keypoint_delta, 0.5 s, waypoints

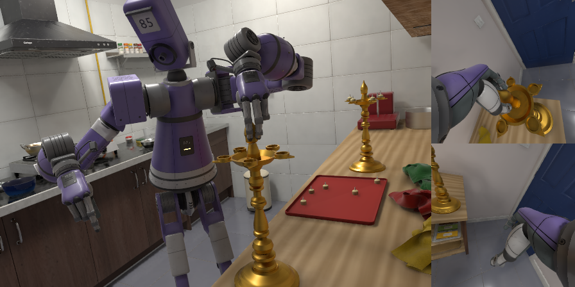R -343 312 781, 24 97 8, 32 0 -95, 52, tips 15 1 125, 15 93 126, 6 43 74, -10 40 66. L 66 128 736, 0 100 1, -7 -1 100, 34, tips 15 -23 124, 24 -72 126, 6 -71 126, -10 -40 62. Base. Camera 505, -2 19 98, 99 12 0

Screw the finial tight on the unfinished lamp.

R500500500498500504501500495t500500500i500500500m500501500r500500500 L500499501474501476527500519t500497500i500507500m501505500r500500503 B500500500
